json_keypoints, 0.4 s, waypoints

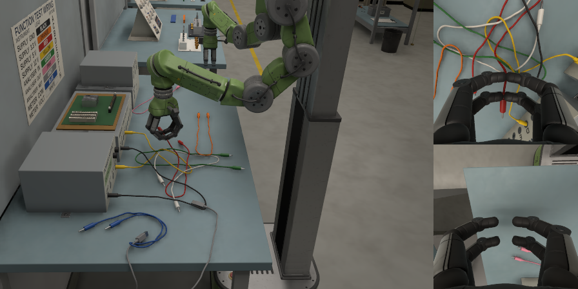R 250 -545 94, 0 0 -100, -1 100 0, 20, tips 18 -18 131, 18 18 130, -18 18 130, -18 -18 130. L 426 168 86, -2 2 -100, 88 48 -1, 0, tips 19 6 131, 18 -6 131, -18 -11 130, -18 5 130. Base. Camera 354 1445 781, -7 -87 -49, -100 5 5
{"right": {"points": [250.0, -545.0, 213.8, 249.9, -564.9, 93.8, 249.5, -525.0, 93.9], "thumb": [18.4, -18.0, 130.7], "index": [18.4, 17.9, 130.2], "middle": [-18.4, 17.9, 130.2], "ring": [-18.4, -17.9, 130.3]}, "left": {"points": [427.7, 165.9, 205.6, 434.6, 172.8, 85.6, 417.0, 163.2, 85.7], "thumb": [18.6, 6.2, 131.3], "index": [18.4, -6.0, 131.4], "middle": [-18.4, -11.2, 129.7], "ring": [-18.4, 4.7, 129.9]}, "base": [0.0, 0.0, 0.000]}

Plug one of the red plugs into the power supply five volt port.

{"right": {"points": [250.6, -544.6, 213.8, 250.4, -564.9, 93.8, 250.1, -524.4, 93.8], "thumb": [18.4, -17.9, 130.7], "index": [18.4, 18.1, 129.8], "middle": [-18.4, 18.1, 129.8], "ring": [-18.4, -18.2, 129.8]}, "left": {"points": [451.0, 266.1, 202.7, 446.7, 277.9, 82.9, 439.4, 259.3, 83.0], "thumb": [18.5, -13.0, 115.5], "index": [18.4, 21.9, 107.6], "middle": [-18.4, 14.8, 110.7], "ring": [-18.4, -21.4, 109.0]}}
